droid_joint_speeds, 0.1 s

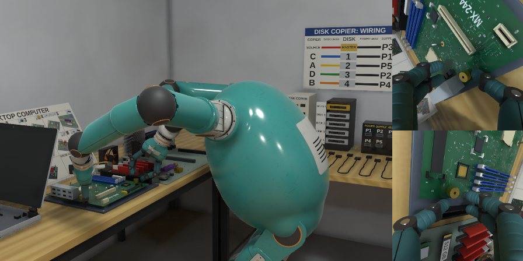R joints 127 11 -87 111 -119 92 -62, 376 158 47, 57 10 -82, 80 16 57, 24, tips 0 -21 145, 12 20 147, -12 20 147. L joints 111 120 -107 117 -44 37 116, 440 376 51, 38 -52 -76, -45 62 -65, 40, tips 0 29 145, 12 -28 146, -12 -28 146. Torso joints 378. Base. Camera -416 1469 500, 39 -90 -19, -92 -40 -1

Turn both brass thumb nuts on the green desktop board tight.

[0.02, -0.05, 0.02, -0.23, 0.01, -0.08, -0.16, 0.81, 0.000, 0.000, 0.000, 0.000, 0.000, 0.000, 0.000, 0.000, 0.000, -0.02, -0.16, 0.06, -0.10, -0.01, -0.03, 0.09, 0.68, 0.000, 0.000, 0.000, 0.000, 0.000, 0.000, 0.000, 0.000, 0.000, 0.000, -0.003, -0.003, 0.00]
